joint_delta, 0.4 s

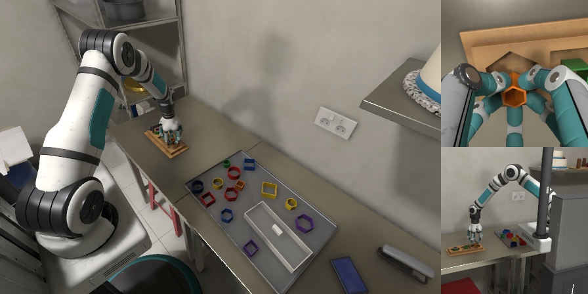R joints -41 51 89 0 40 8, 504 390 860, 0 0 -100, 84 54 0, 23, tips 0 -20 146, 19 -6 146, 11 16 146, -11 16 146, -18 -6 146. Torso joints 737. Base. Camera 140 -377 1595, 49 54 -69, 76 -65 3

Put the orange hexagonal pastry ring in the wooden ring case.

R500511497500491500485t500504498i494503497m496494497r504495497l505502497 B500500500
